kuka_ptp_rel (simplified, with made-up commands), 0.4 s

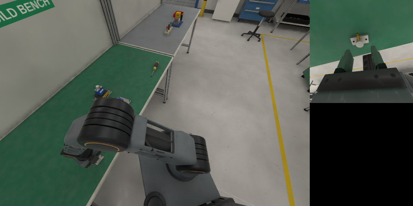R joints -71 40 104 4 41 -155, 196 419 61, -7 -6 -100, 68 -73 0, 48. Torso joints 540. Base. Camera 9 148 737, 55 -15 -82, -26 -97 0

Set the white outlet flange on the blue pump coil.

PTP_REL {A1 -0.17, A2 2.32, A3 -0.63, A4 0.09, A5 -1.66, A6 -0.49}
